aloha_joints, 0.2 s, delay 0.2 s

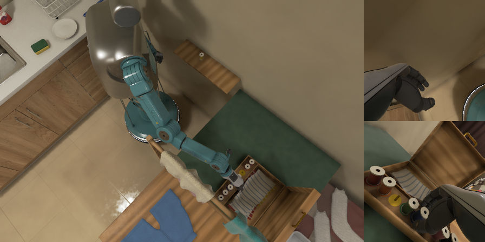R joints 21 46 27 52 18 -52 18, 397 -763 853, 3 -6 -100, 53 -85 7, 37, tips 14 21 125, 21 73 126, 4 73 126. L joints 2 34 -66 65 -11 -39 118, 163 293 513, -26 -21 -94, -72 -60 34, 30, tips 15 -24 124, 21 -69 125, 4 -69 125. Torso joints 345. Base. Camera 161 -876 2226, 4 35 -94, 97 -25 -6
[0.031, 0.588, -1.159, 1.134, -0.192, -0.680, 2.065, 0.31, 0.015, -0.024, 0.124, 0.021, -0.069, 0.125, 0.004, -0.069, 0.125, 0.359, 0.806, 0.473, 0.912, 0.314, -0.906, 0.321, 0.39, 0.014, 0.021, 0.125, 0.021, 0.073, 0.126, 0.004, 0.073, 0.126, 0.345, 0.000, 0.000, 0.000]

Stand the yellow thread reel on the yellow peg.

[0.031, 0.588, -1.159, 1.134, -0.192, -0.681, 2.065, 0.31, 0.015, -0.024, 0.124, 0.021, -0.069, 0.125, 0.004, -0.069, 0.125, 0.345, 0.819, 0.486, 0.968, 0.320, -0.960, 0.328, 0.39, 0.015, 0.020, 0.125, 0.021, 0.073, 0.126, 0.004, 0.073, 0.126, 0.345, 0.000, 0.000, 0.000]
